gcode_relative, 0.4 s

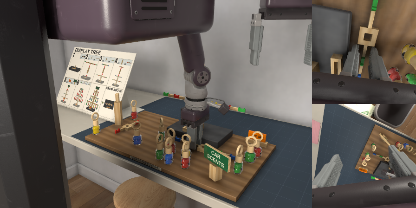R 275 -276 341, 0 0 -100, -56 83 0, 94. L 396 -18 29, 0 0 -100, -100 0 0, 23. Base. Camera -295 -415 432, 74 59 -32, 62 -78 -1

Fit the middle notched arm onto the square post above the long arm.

T2 G91 G1 X-0.5 Y0.2 Z0.4 A-0.1 B-0.1 C0.1 S0.0
